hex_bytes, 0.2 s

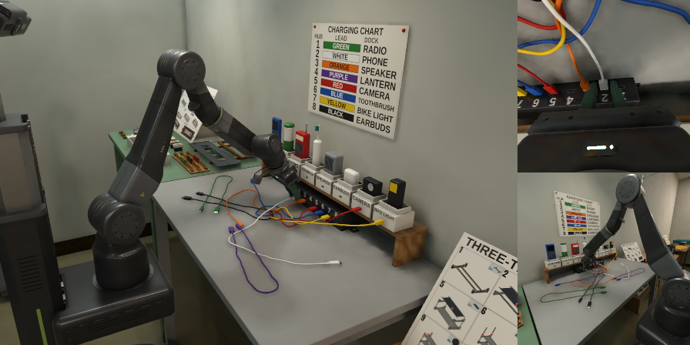R 132 575 1299, 45 86 25, -48 0 88, 25. Base. Camera 610, 0 36 93, 100 -1 0

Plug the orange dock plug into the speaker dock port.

83F7F86BC81D804830C69800800800
